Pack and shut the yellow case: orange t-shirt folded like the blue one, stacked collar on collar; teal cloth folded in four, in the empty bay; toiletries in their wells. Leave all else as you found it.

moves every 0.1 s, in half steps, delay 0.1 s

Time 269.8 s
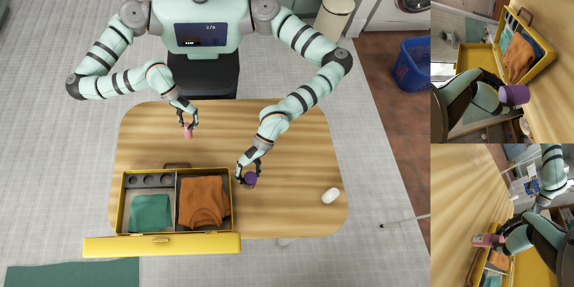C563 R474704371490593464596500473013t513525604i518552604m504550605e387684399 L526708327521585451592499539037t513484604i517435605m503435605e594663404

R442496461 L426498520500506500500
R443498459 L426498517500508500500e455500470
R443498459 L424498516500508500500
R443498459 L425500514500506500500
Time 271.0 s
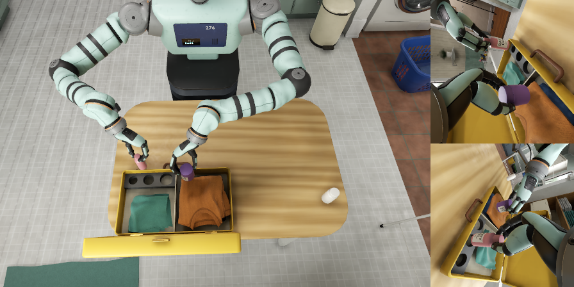C563 R436706342490593465596500472013t513525604i518552604m504550605e371684413 L475711334514585449597499526037t512484605i518435605m504435605e560667388

R455524470 L422514508499502502500
R471536483 L438518506
R487542494e508534506 L458522505
R498536499t501509497i499495499 L478524504
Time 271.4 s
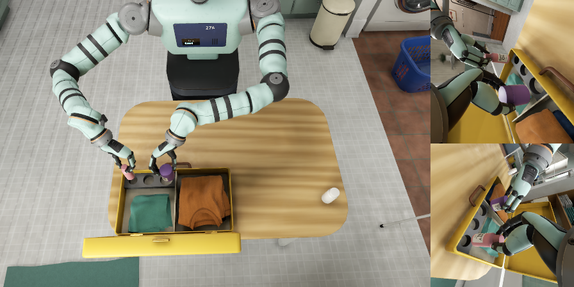C563 R426712335490593465596500472013t513525604i518552604m504550605e370687415 L459715335513585449597499524037t512484605i518435605m504435605e545670387

R503526502t501507498i499497499m500495498 L493524503t502487498m500504499
R505514503 L501514503
Rm500496498 L503502502
R501496503t500508498
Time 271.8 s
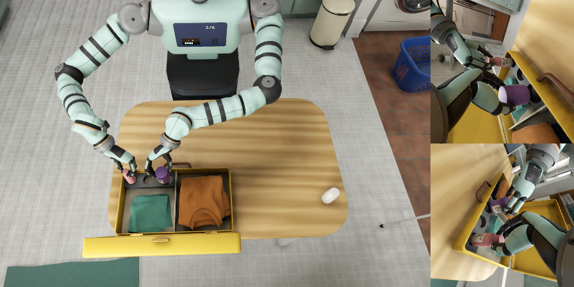C563 R426719335490593465596500472014t513525604i517552604m503549605e371691416 L455721335513585449597500524037t513484605i518435605m503435605e541673387

L502496504
hold
hold
R505496503 L503496502
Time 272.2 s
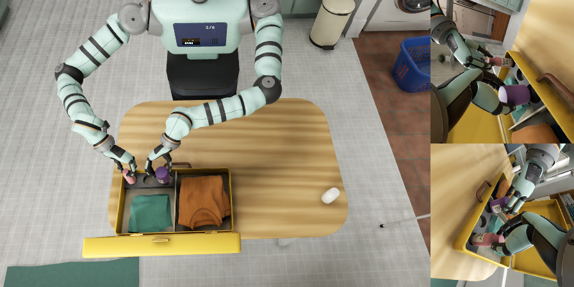C563 R426719335489593464596500472014t513525604i517552604m503549605e371691416 L455721335513585449597500524037t513484605i518435605m503435605e541673387

R505494503 L506496502
R505494503
hold
L502496504
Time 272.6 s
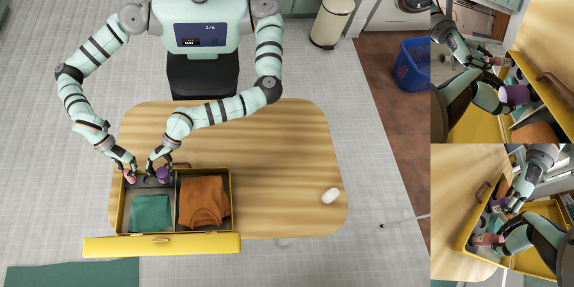C563 R426718335489593465596500472014t513525604i517552604m503549605e371691416 L456721335513585449597500524037t513484605i518435605m503435605e542673387

hold
L502498504
hold
R502498501502500501500 L502500504
Rt499508498 L502502504
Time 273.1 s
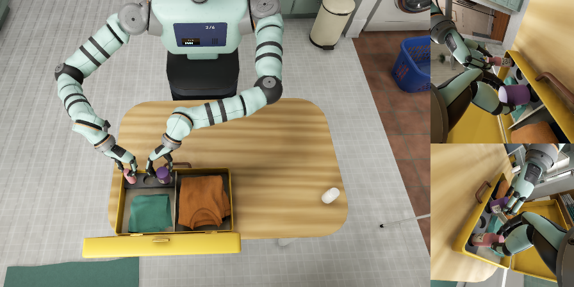C563 R426719335489593465596501472014t513525604i517552604m503549605e372691416 L456721336513585449597500524037t513484605i518435605m503435605e542674387

R502496501502500501500 L502504504
R502498501503500502500 L502506504
L504506505
R503498502503500499500 L505506503
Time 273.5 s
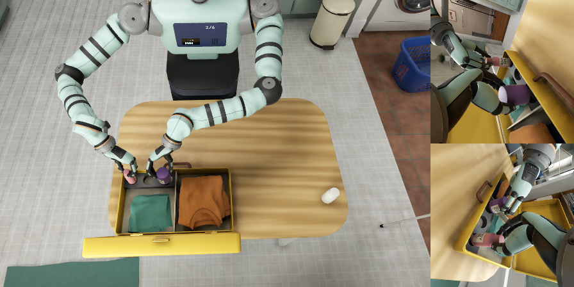C563 R426719335488594467596502472014t513525604i517552604m503549605e372691415 L456723336513585449597500524037t513484605i518435605m503435605e542675387

R504498501504500501500 L505504503
L502504504
R502498501502500501500 L502504504
R502498501502500501500
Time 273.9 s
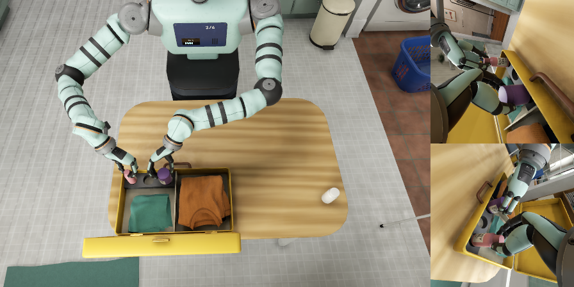C563 R427719334488594469596503472014t513525604i517552604m503549605e373690414 L456725336513585449597500524037t513484605i518435605m503435605e542676388

L502498504
hold
hold
R502496504 L502498504
R502498504
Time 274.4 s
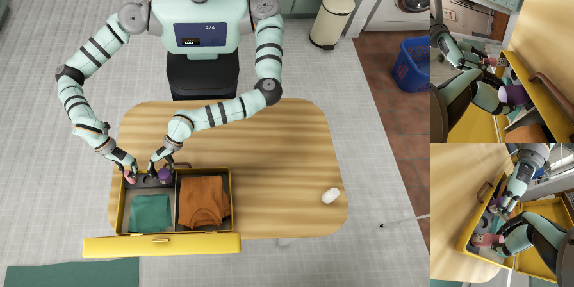C563 R427720334488594470596503472014t513525604i517552604m503549605e373690413 L456725336513585449597500524037t513484605i518435605m503435605e542676388

R501500503 L501500503
R501500503 L502502501
R502502504 L503502502
R503502502 L503502502
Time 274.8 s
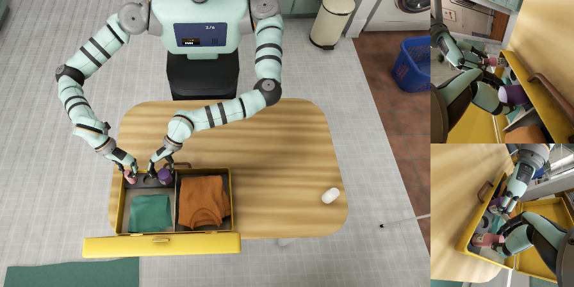C563 R426720335488594470596503472014t513525604i517552604m503549605e373691414 L456726336513585449597500524037t513484605i518435605m503435605e542677388

R503502502 L502504504
R501504503 L502504504
hold
hold
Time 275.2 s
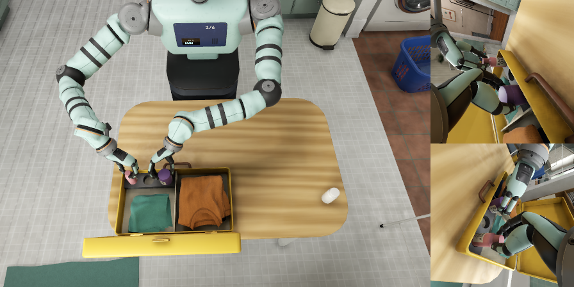C563 R426722335488594470596503472014t513525604i517552604m503549605e373692414 L456728336513585449597500524037t513484605i518435605m503435605e542678388

hold
R503498502 L501498503
R503502502 L502502501
R502504504 L503504502
R501504503 L502504504
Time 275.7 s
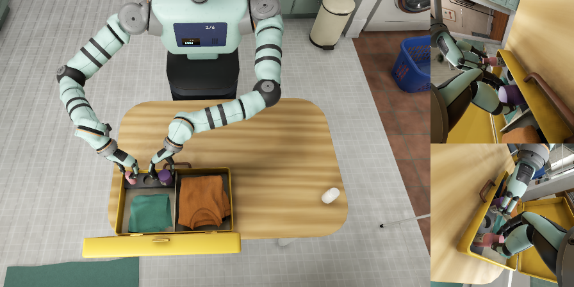C563 R427723335488594470596503472014t513525604i517552604m503549605e373692414 L456729336513585449597500524037t513484605i518435605m503435605e542678388

R502504501 L502504504e494498498
R502504501 L501504503
R502504504 L502504501
R502502504 L503504502
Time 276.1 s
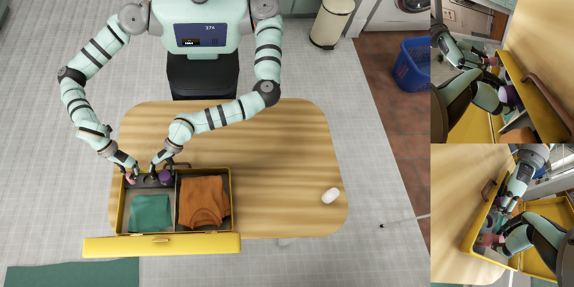C563 R427725335488594470596503472014t513525604i517552604m503549605e373693415 L456731336513585449597500524037t513484605i518435605m503435605e541679388

R502500501 L502502504
R502500501
hold
hold
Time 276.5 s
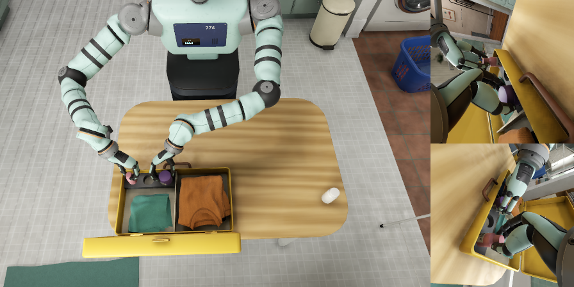C563 R427726335488594469596503472014t513525604i517552604m503549605e373694415 L456732336513585448597500524037t513484605i518435605m503435605e541679388

Rt499506498i500497499m500497499 L502498504t500490498i500507499m500503499
Rt500502500i500499500m500499500 Lt500497500i500502500m500501500
Rt500499500i500501500m500501500 Lt500501500i500499500m500499500
Rt500499500i500502500 Lt500501500i500499500m500499500
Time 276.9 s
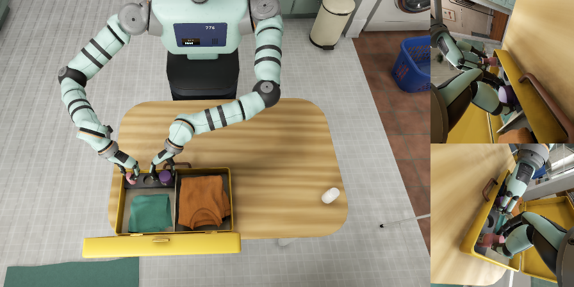C563 R427726335488594469596503472016t512523605i517553604m503550605e373694415 L456732336513585449597500524040t513486605i518434605m503434605e541679388

Rt500498500i500502500m500502500 Lt500502500i500498500m500498500
Rt500498500i500503500m500503500 Lt500502500i500498500m500497500
Rt500495500i500506501m500508500 Lt501507500i500494500m500494500
Rt500495500i500506501m500509500 L502496501t500506500i500496500m500496500
Lt500504500i500498500m500498500
Rm500504500
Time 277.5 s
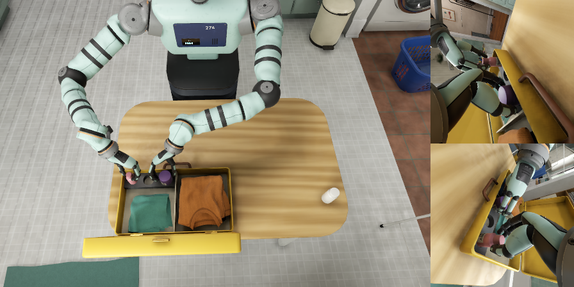C563 R427726335488594470596503472026t512519605i517559605m503557605e373694415 L456732336513585449597500524050t513491605i518429605m503429605e541679388

Ri500501500 Li500501500
hold
Ri500501500
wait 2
R504486505 L500482510
R504476508 L499466516
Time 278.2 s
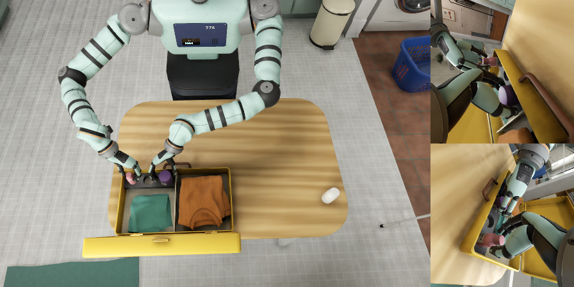C563 R427726335488594470596503472032t512517604i517561605m503561605e373694415 L456732336513585449597500524051t513492605i518429605m503429605e541679388

R503466509 L501454523
R503458509t501499500i500501500m500501500 L507444529
R502462508 L522438532
R496468507t500497500i500502500m500503500 L542436531501498498500
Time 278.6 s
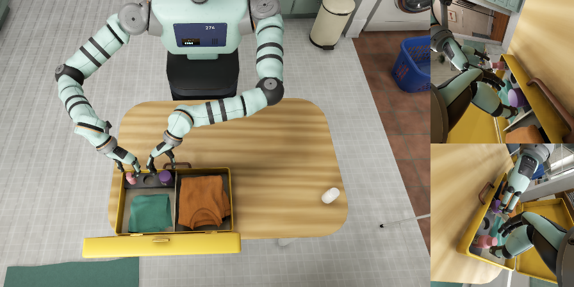C563 R427719336488594469596503472032t512517604i517562605m503561605e372690414 L456722341513585448597500524051t513492605i518429605m503429605e544674387

R486472507i500502500 L560440529
R472474510i500502500 L574448526500496500500
R459478514t500498500i500503500m500502500 L579462520
R451480512t500498500m500502500 L577476511501496498500i500499500
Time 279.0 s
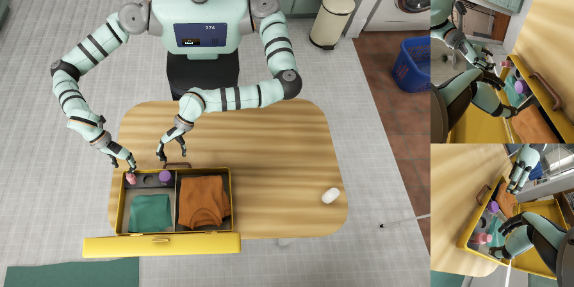C563 R422713338488594469596503472037t512515604i518564605m503564605e368686417 L471709347513584448597500526051t513492605i518429605m503429605e561665388

R446486512t500497500i500503500m500502500 L576488506501494498500
R446490512m500502500 L577494504501492498500t500501500
R454492510 L579494501501492498500e564488524
R468494507 L582494500500494500500m500499500e565488529
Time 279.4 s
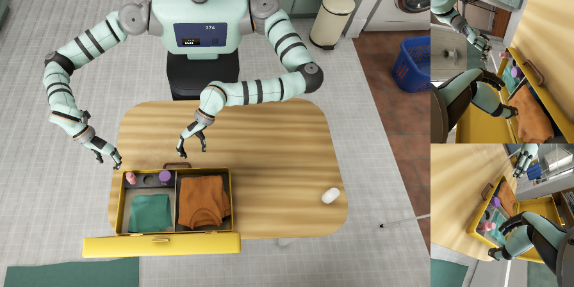C563 R410711340488594469596503472042t512512604i518567605m503567605e364683423 L487707348516584449595500530051t513493605i518429605m503429605e576663393

R485496504 L585496500500494500500
R496496502 L587496496500494500500
R501498503 L587496494501492498500
L587496494501492498500i500499500
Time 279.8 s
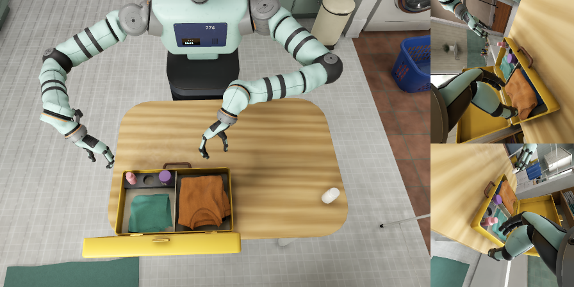C563 R407711340488594469596503472043t512512604i518567605m503567605e363683424 L504706348518584449594500533052t513493605i518429605m503428605e587662400

L588496492498494499500
L589496490498494499500
L587496489500494500500
L587496486500494500500t500501500m500499500
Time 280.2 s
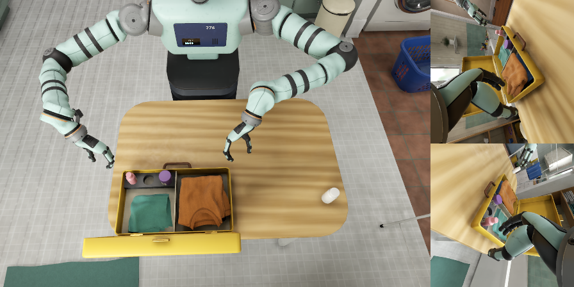C563 R407711340488594470596503472043t512512604i518567605m503567605e363683424 L525706345521584450592500539053t513493605i518428605m503428605e602659413

L586496484500492500500
L583498484501492498500i500499500
L582498483499494497500
L580498482498494499500
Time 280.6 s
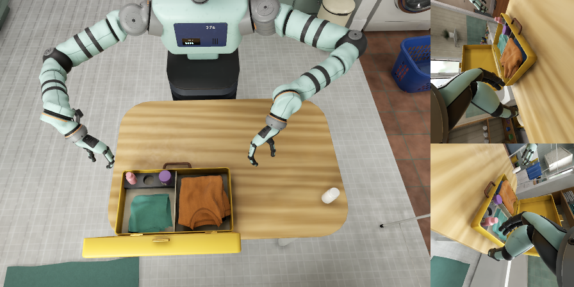C563 R407711340488594470596503472043t512512604i518567605m503567605e363683424 L545706341524584451590499543054t513494605i518427605m503427605e609657422

L580498479500494500500
L580502479500494500500t500501500m500499500
L577508480500494500500
L577510480500494500500e507502512
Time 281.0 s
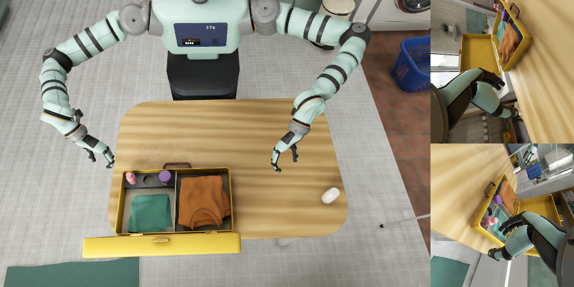C563 R407711340488594470596503472043t512512604i518567605m503567605e363683424 L560706337525584452589500546054t513494605i518427605m503427605e612657427

L578512478498494499500e502500504
L576514477498494499500i500499500e502508501
L576518477500494500500
L575518478500494500500t500501500
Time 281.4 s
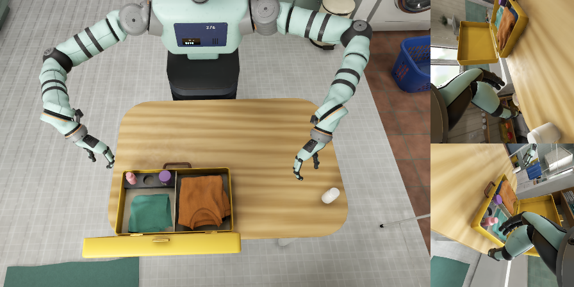C563 R407711340488594470596503472043t512512604i518567605m503567605e363683424 L577710332527584453586500550055t513494605i518427605m503426605e613658429

L570516480499494497500
L561516481499494497500
L548512487
L533506491500496500500
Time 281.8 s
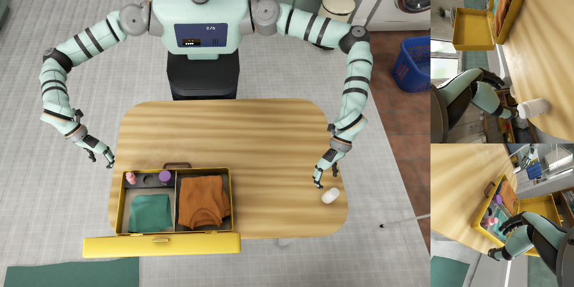C563 R407711340488594470596503472043t512512604i518567605m503567605e363683424 L593715327530584454584499554056t513495605i518426606m503426605e613662428

L517502497
L504498501
L499496502498500499500
hold
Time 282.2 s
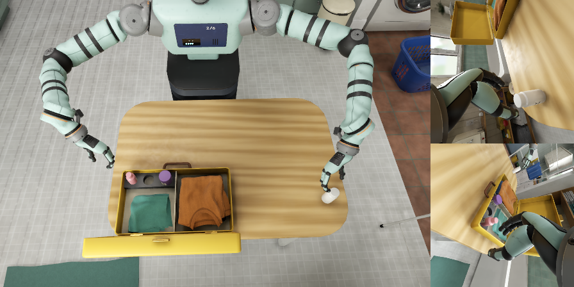C563 R407711340488594470596503472043t512512604i518567605m503567605e363683424 L598716325530584455583499555056t513495605i518426606m503426605e613664427

hold
hold
R499498502 L498498503
L496498502
hold
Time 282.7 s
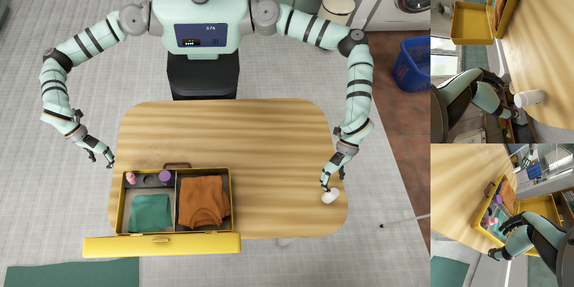C563 R407711340488594470596503472043t512512604i518567605m503567605e363683424 L598716325531584455583499555056t513495605i518426605m503426605e613664427

hold
L503502499
L505512496t500498500i500502500m500501500
L506520492t500500499m500502500
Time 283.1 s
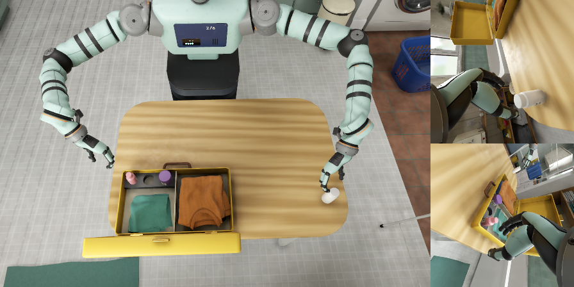C563 R407711340488594470596503472043t512512604i518567605m503567605e363683424 L598717324531584455583499555056t513495605i518426605m503426605e612665426

L508526488i500501500m500501500
L508528488t500495500i500504500m500503500
L510528490499500502500t500496500m500503500
L507520493t500495500i500502500m500502500
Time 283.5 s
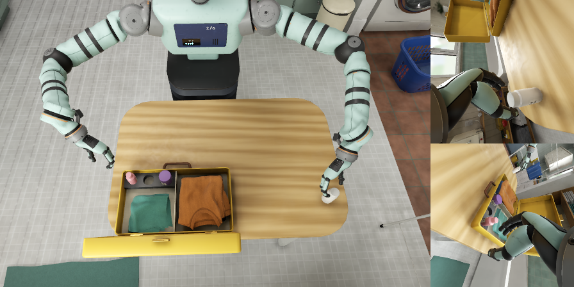C563 R407711340488594470596503472043t512512604i518567605m503567605e363683424 L599723322531584455583499555053t513494604i518428605m503428605e611669424

L505514496t500499500i500501500m500502500
L501506498
hold
hold
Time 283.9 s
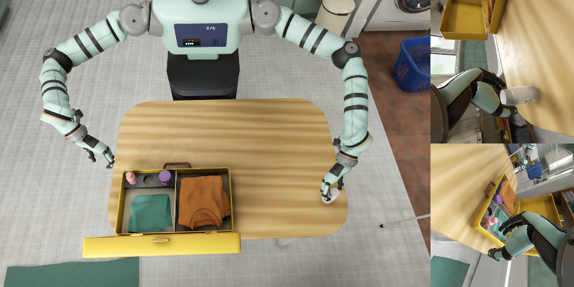C563 R407711340488594470596503472043t512512604i518567605m503567605e363683424 L601727320530584454583500555047t513490604i518431605m503431605e610672422

L502496504t500497500i500503500m500503500
L504496505i500502500m500501500
Lt500492500i500505500m500502500
Lt500496500m500504500
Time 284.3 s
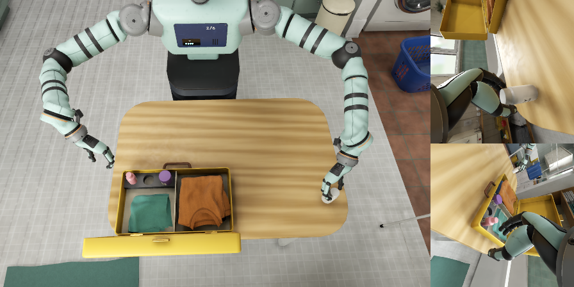C563 R407711340488594470596503472043t512512604i518567605m503567605e363683424 L601727321530584454583500555043t513488604i518433606m503433605e610672423

Lt500496500i500505500m500505500
Lt500496500i500506500m500505500
Li500506500m500505500
Lt500496500i500506500m500505500
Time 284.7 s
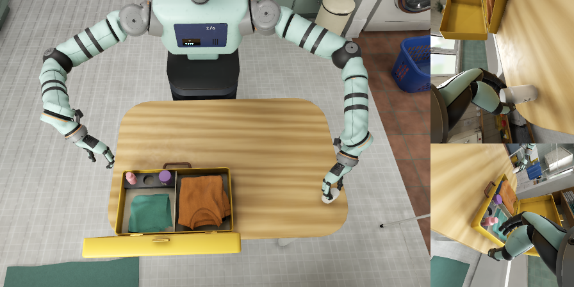C563 R407711340488594470596503472043t512512604i518567605m503567605e363683424 L601727321530584454583500555032t513483605i518439606m503438605e610672423

Lt500499500i500501500m500505500
Lt500501500m500505500
Lm500505500
Lt500495499i500505499m500500499
